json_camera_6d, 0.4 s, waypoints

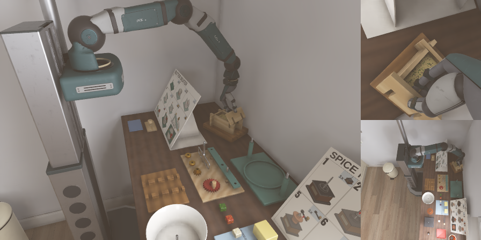R 266 -46 1155, 45 89 1, -49 24 84, 5, tips 16 35 125, 24 55 126, 7 56 125. Base. Camera 1456, -2 -87 -50
{"arm": {"position": [0.266, -0.046, 1.155], "rotation": [-0.744, 0.383, -0.548, -0.494, 0.236, 0.837], "gripper": 0.005, "thumb": [0.016, 0.035, 0.125], "index": [0.024, 0.055, 0.126], "middle": [0.007, 0.056, 0.125]}, "base": [0.000, 0.000, 0.000]}

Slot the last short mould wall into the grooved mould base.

{"arm": {"position": [0.267, -0.021, 1.170], "rotation": [-0.746, 0.386, -0.543, -0.492, 0.231, 0.839], "gripper": 0.000, "thumb": [0.018, 0.050, 0.120], "index": [0.022, 0.047, 0.122], "middle": [0.006, 0.050, 0.122]}, "base": [0.000, 0.000, 0.000]}
